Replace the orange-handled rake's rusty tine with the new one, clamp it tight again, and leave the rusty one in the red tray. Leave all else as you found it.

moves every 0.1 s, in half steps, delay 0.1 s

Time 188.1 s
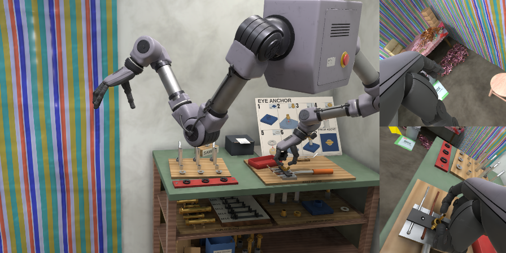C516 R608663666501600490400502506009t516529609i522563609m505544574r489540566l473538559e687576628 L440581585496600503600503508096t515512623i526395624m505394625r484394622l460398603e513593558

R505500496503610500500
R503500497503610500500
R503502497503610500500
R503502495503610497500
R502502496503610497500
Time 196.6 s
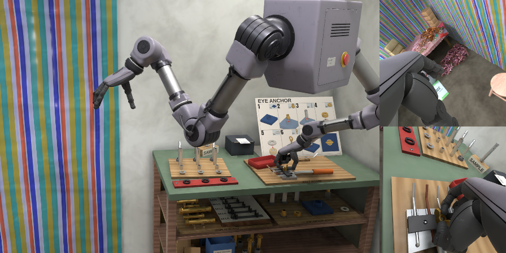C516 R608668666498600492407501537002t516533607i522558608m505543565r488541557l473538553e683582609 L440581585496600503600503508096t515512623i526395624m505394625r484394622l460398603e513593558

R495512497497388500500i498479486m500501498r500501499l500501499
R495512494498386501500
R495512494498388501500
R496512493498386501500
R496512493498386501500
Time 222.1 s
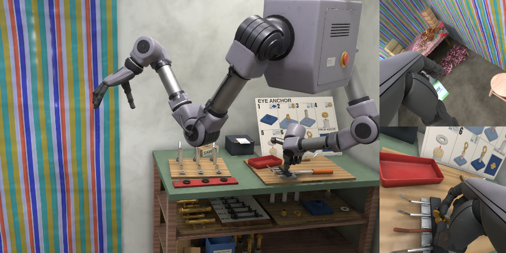C516 R609667665491600502532501595002t516534608i522559609m505543574r489540566l473537559e653594579 L440581585496600503600504508096t515512623i526395624m505394625r484394622l460398603e513593558

R503510500500460500500t503520488i499481486r500500497l500500497
R501514502500456500500t503523486i498479485m500500497r500500497
R500514500500430500500i498478485m500500497r500500497l500500498
R498512501499404498500m500500497r500500497l500500498
R498512501499396498500m500500497r500500497l500500498
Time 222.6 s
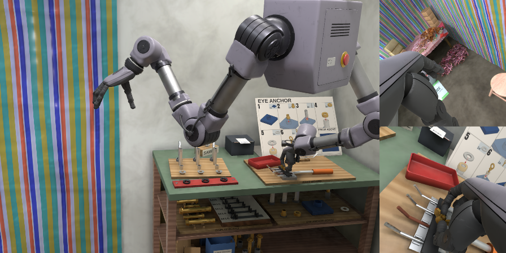C516 R609667665491600499483500599002t517534607i522559608m505544570r489540562l473538556e664590583 L440581585496600503600503508096t515512623i526395624m505394625r484394622l460398603e513593558

R497512503500396500500m500500497r500500497l500501498
R497512503500396500500
R496512501499398498500m500500497r500501498l500501498
R496512498499394498500
R496512498497392500500
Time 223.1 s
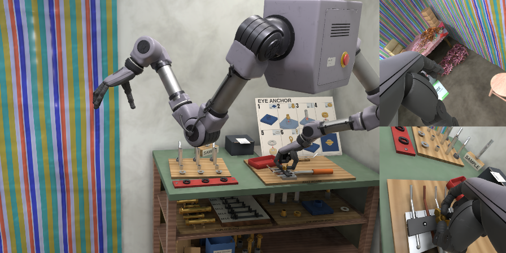C516 R608667666497600493410501544003t517533607i522558608m505544565r488541558l473539553e683582607 L440581585496600503600503508096t515512623i526395624m505394625r484394622l460398603e513593558

R495512497497388500500m500501498r500501499l500501499
R495512497498386501500
R495512494498388501500
R495512494498388501500r500501499l500501499
R496512493498384501500
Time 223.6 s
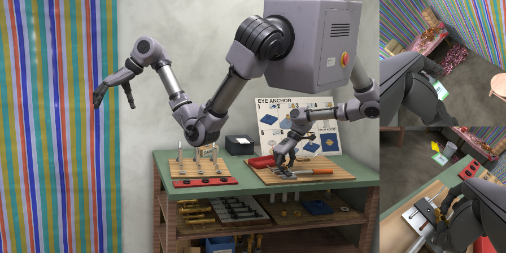C516 R608667666505600494415501447003t517533607i522558608m505545563r488542557l472540551e677584632 L440581585496600503600504508096t515512623i526395624m505394625r484394622l460398603e513593558

R496512493500386500500
R498512491499400498500
R499512493499416498500t502523488i498479487
R499510496497454500500t501512495i499489495
R500506497497500500500t500499500i500499500
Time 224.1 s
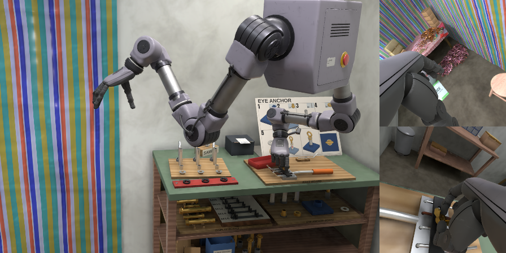C516 R607667665509600500487501401003t517533607i522558608m505545563r488543556l472541551e653599630 L440581585496600503600504508096t515512623i526395624m505394625r484394622l460398603e513593558

R502500499500528500500i500501500
R502492499500534500500t500499500
R502480499500534500500t500499500i500502500
R501470502500538500500t500499500i500502500
R503474503500558500500t500498500i500503500m500499503r500499502l500499502
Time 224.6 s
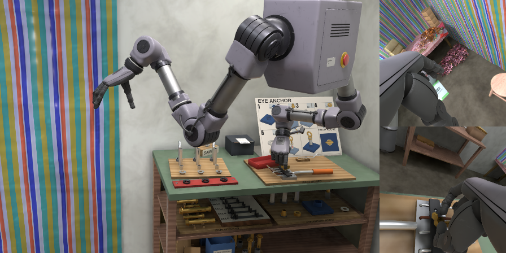C516 R607664665509600498464501407005t517532607i522560608m505545563r488543556l472541551e659596632 L440581585496600503600504508096t515512623i526395624m505394625r484394622l460398603e513593558

R501488504500584500500t499498501i500503501m500500506r500499505l500499504
R503498503500602503500m500500506r500499505l500499504
R504500502500608503500m500500506r500499506l500499505
R504500502501608502500i500501501m500499505r500499505l500499504
R504500502501608502500m500499504r500499504l500499504
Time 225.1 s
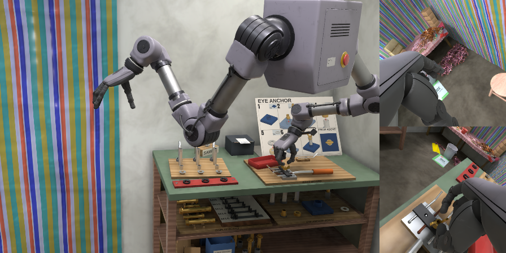C516 R608662665505600492407502464009t516529608i522563609m505544571r489541563l473539556e681580635 L440581585496600503600503508096t515512623i526395624m505394625r484394622l460398603e513593558

R504500499501608502500l500499502
R504500499503608503500
R500500497504608502500
R502502496503608500500
R503502497502608499500
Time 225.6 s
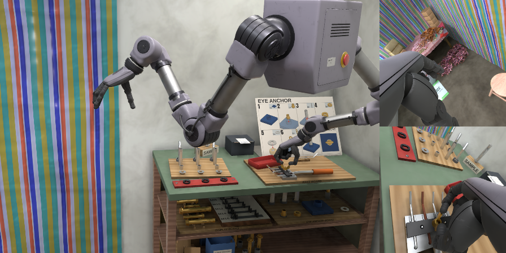C516 R609662666495600492418501558009t516529608i522563610m505543574r489540566l473538559e687578610 L440581585496600503600503508096t515512623i526395624m505394625r484394622l460398603e513593558

R502502496502610499500
R500500497503610497500
R499500496503610497500
R500500497503598497500
R500500497502580499500
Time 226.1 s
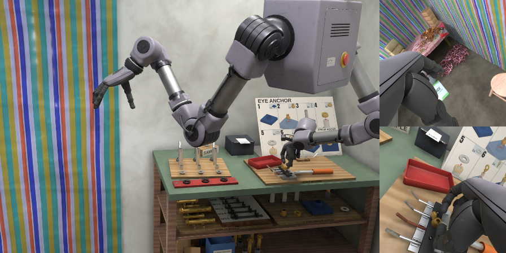C516 R609662665491600499503501600009t516529608i522563610m505543574r489540566l473538559e665589581 L440581585496600503600504508096t515512623i526395624m505394625r484394622l460398603e513593558

R500500497502554499500
R499500498502522499500
R500500500500506497500
hold
R500500500
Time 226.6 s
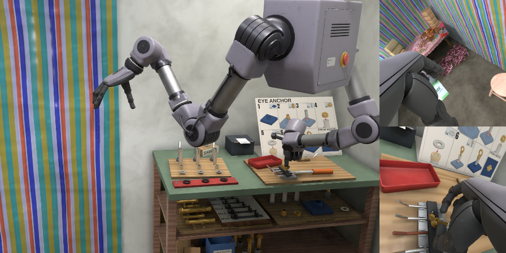C516 R609662665492600503535501594009t516529608i522563610m505543574r489540566l473538559e653593577 L440581585496600503600504508096t515512623i526395624m505394625r484394622l460398603e513593558

R500508500500502500500
R501520502
R498524501500502500500t500504500i500496500
R500520500t500505500i500495500
R500512500500498500500i500495500
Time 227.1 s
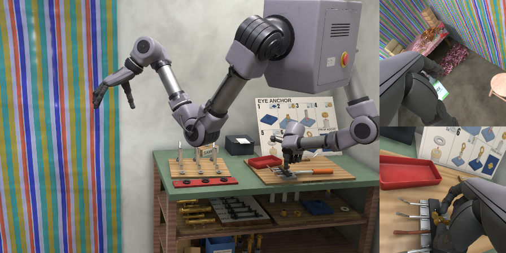C516 R609665665492600503536500593006t516531608i522561610m505543574r489540566l473538559e652594578 L440581585496600503600504508096t515512623i526395624m505394625r484394622l460398603e513593558

R502506499500494500500i500495500
R502504499500482500500t500497500i500499500
R502506499500470500500t501507496i499491494m500500499r500500499l500500499
R503510500500462500500t503517491i499483488m500500497r500500497l500500497
R502512499500460500500t503523487i498478484
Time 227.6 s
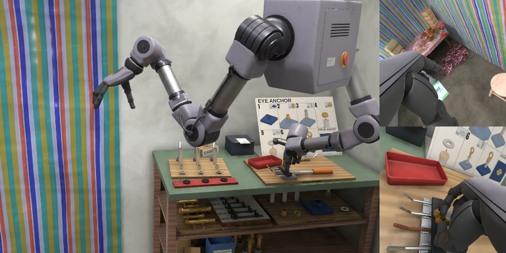C516 R609667665492600502521500598002t516533607i522558609m505543573r489540565l473538559e655593579 L440581585496600503600503508096t515512623i526395624m505394625r484394622l460398603e513593558

R500514500500442500500m500500497r500500497l500500498
R498514501497414500500t502524487m500500497r500500497l500500498
R498512501497398500500m500500497l500500498
R498512501500396500500m500500497r500500497l500500498
R498512501500396500500
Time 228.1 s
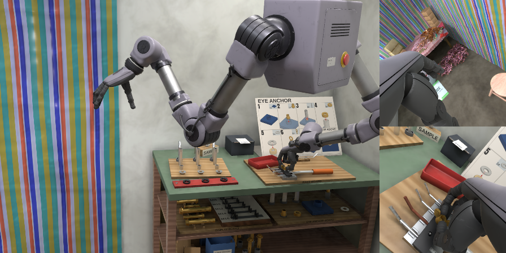C516 R609667666492600495453500588002t517533607i522558608m505543568r489540560l473538555e671588588 L440581585496600503600503508096t515512623i526395624m505394625r484394622l460398603e513593558

R497512503500398500500m500500497r500501497l500501498
R496512501499396498500
R497514500499392498500
R496514498500390500500m500501498r500501499l500501498
R496512498498386501500
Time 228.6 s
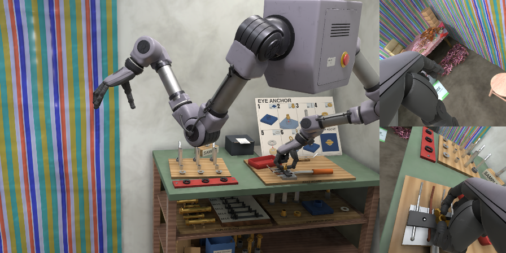C516 R608667666500600492401501513002t517533607i522558608m505543565r488541557l473539552e685580618 L440581585496600503600504508096t515512623i526395624m505394625r484394622l460398603e513593558

R495512497498384501500
R496512495498384501500
R496512495498386501500
R498512494499386498500
R498512494499392498500
